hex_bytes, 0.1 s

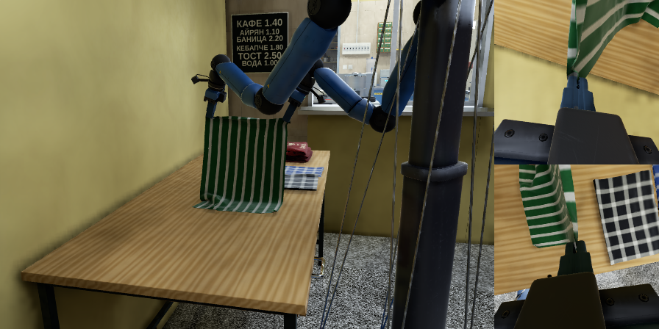R 153 214 1584, -42 88 22, 26 -11 96, 2. L -157 201 1656, -26 89 37, -32 28 -91, 2. Base. Camera 1359, 0 25 97, 100 2 0

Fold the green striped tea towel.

7BF8868937F57DB800FFF83179A8AA82C7FE7FCFE7800800800
